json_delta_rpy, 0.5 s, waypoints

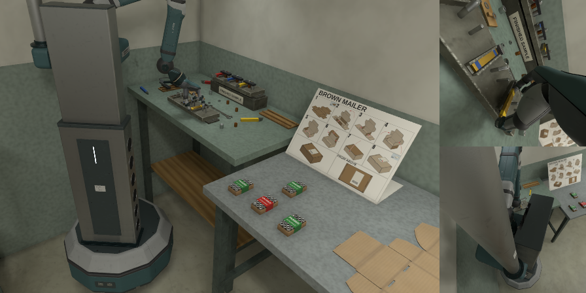R 120 -400 900, -34 -28 -90, 65 -76 0, 43, tips 15 8 124, 15 87 125, 6 45 62. Base. Camera -1365 -533 1536, 87 1 -50, 3 -100 4

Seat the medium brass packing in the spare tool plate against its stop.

{"arm": {"position": {"x": -1.5, "y": -0.2, "z": 13.1}, "rotation": {"roll": -0.1, "pitch": 0.2, "yaw": -0.2}, "grip": 0.29, "thumb": {"thumb_x": 0.3, "thumb_y": 14.1, "thumb_z": 0.0}, "index": {"index_x": 0.7, "index_y": -13.5, "index_z": -0.2}, "middle": {"middle_x": 0.0, "middle_y": 0.0, "middle_z": -0.1}}}
